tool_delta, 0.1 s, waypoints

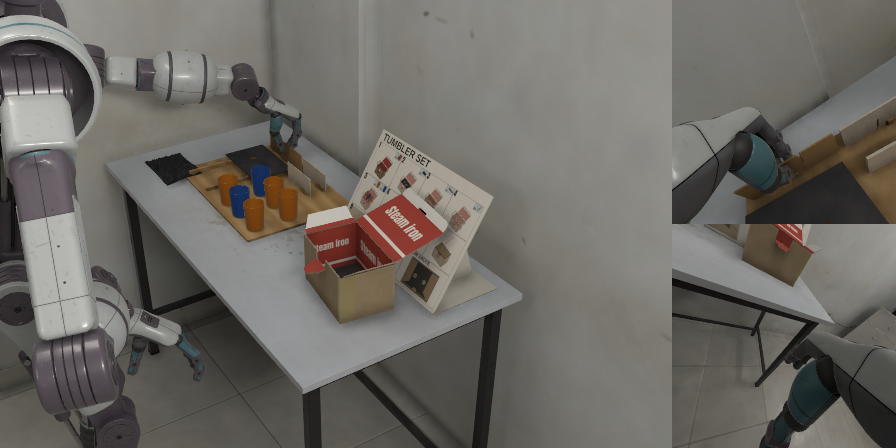R -389 1239 1442, 0 100 1, 100 0 -3, 119, tips 21 -14 152, 30 130 154, 6 130 155. L -165 1140 2340, 0 100 -1, -86 0 -51, 1, tips 22 -45 153, 34 -67 155, 9 -67 154. Base. Camera 1926, -1 52 86, 100 1 0

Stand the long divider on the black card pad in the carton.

R500500500500500498500t500500500i500500500m500500500 L500500500500500501499t500493499i500501500m500501500 B500500500
